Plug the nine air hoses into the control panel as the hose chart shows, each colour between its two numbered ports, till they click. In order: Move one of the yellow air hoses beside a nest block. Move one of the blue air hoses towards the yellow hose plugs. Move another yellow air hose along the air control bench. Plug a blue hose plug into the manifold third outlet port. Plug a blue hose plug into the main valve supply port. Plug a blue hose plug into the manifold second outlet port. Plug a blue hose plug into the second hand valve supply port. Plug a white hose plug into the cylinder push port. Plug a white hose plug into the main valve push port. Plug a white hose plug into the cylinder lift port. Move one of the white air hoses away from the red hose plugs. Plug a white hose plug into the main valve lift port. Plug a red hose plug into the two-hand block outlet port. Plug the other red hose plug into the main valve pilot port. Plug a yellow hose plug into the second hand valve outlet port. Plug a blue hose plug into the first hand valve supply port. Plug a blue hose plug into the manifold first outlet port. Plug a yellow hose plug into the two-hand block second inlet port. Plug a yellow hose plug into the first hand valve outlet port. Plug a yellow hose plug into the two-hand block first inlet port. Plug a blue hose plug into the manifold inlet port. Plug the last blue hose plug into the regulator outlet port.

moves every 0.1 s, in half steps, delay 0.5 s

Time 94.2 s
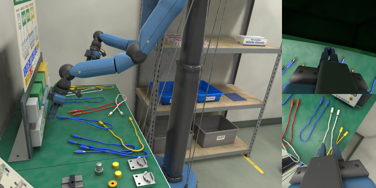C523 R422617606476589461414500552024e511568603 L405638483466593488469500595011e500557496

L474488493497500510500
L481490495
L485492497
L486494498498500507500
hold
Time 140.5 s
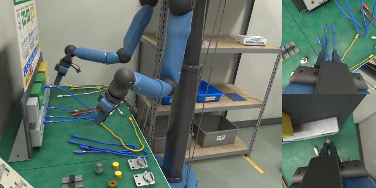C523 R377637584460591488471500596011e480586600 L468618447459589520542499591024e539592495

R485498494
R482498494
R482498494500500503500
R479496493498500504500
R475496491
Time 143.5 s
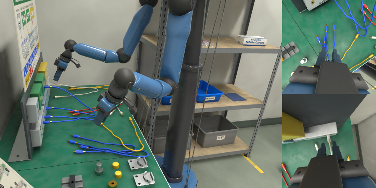C523 R378626584459590488471500596024e480586600 L468618447459589520542499591024e539592495

R509578457500488500500
R496572475
R487560490
R489536496
R496514498
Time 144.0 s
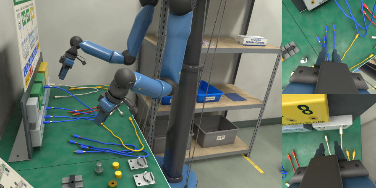C523 R389624572461591483459500591034e487589598 L468618447459589520542499591024e539592495

hold
hold
hold
hold
R494514502500500500490
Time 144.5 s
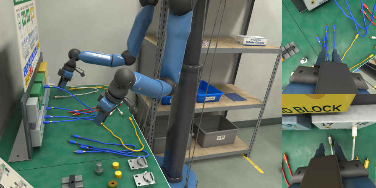C523 R388639567462591482455500589034e487589597 L468618447459589520542499591024e539592495

R490528503
R488534502
R489536499
R490532497
R493524498
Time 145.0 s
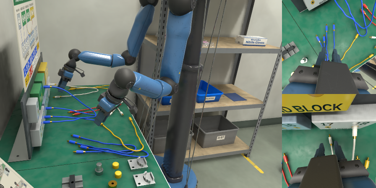C523 R387639567462591481455500589034e487589597 L468618447459589520542499591024e539592495

R499512498
hold
hold
R500500500500502500476
hold
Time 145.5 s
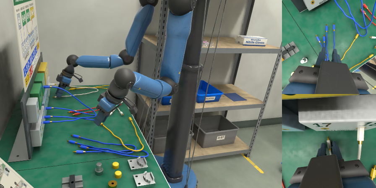C523 R384649567462591481455500590024e484588597 L468618447459589520542499591024e539592495

hold
hold
hold
hold
R501496502
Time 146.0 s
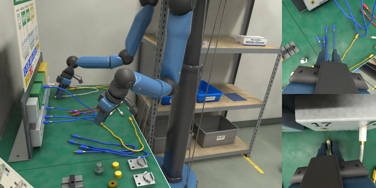C523 R384650567462591482456500590024e484587596 L468618447459589520542499591024e539592495

R502478499
R507456492
R524446469500504500500
R542448444499508498500
R554458426500510500500
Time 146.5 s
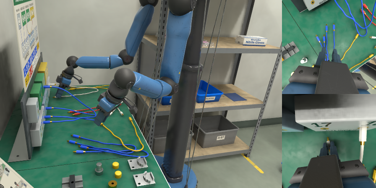C523 R384650567462591482456500590012e484587596 L468618447459589520542499591024e539592495

R557468421500510500500
R558472418500512500500
R554476416499512498500
R531490417499510498500
R502504422500508500500
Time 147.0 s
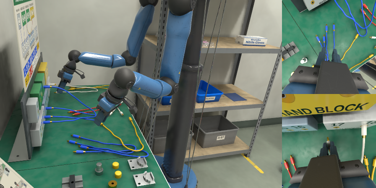C523 R391638559461591483460500592012e488589595 L468618447459589520542499591024e539592495

R469518445
R447524468
R456516486
R476504496
hold
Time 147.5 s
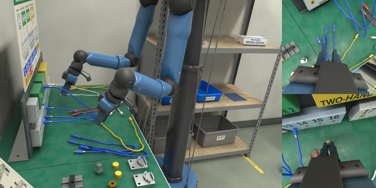C523 R403633536460591488470500595012e492589590 L468618447459589520542499591024e539592495

hold
hold
hold
hold
hold
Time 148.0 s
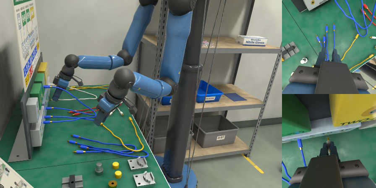C523 R394637529460591488471500596012e483585582 L468618447459589520542499591024e539592495

hold
R500498500
hold
hold
hold
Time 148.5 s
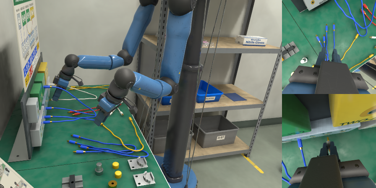C523 R394637529460591488471500596012e483585583 L468618447459589520542499591024e539592495

hold
R496500501499502498500
R492500499
R490500497
R489500496
R486500496
R488500497
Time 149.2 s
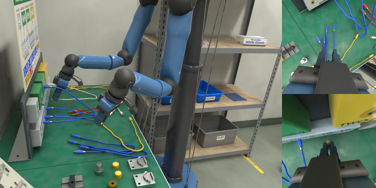C523 R394636529460591488471500596012e483585582 L468618447459589520542499591024e539592495

R486498496498500501500
R483498495
R481498495498500504500
R478498495
R474496493
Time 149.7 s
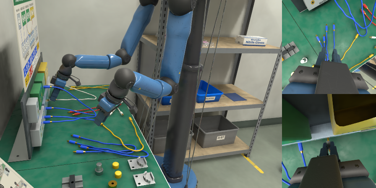C523 R391637529460591488471500596012e480583581 L468618447459589520542499591024e539592495

R473496491499502506500
R477496493
hold
R482496497
R492498499497500505500
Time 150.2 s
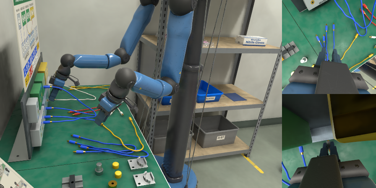C523 R389637528461591487471501596012e478582580 L469618447459589520542499591024e539592495

R497498500498500504500
R503498500
hold
R501498502
hold
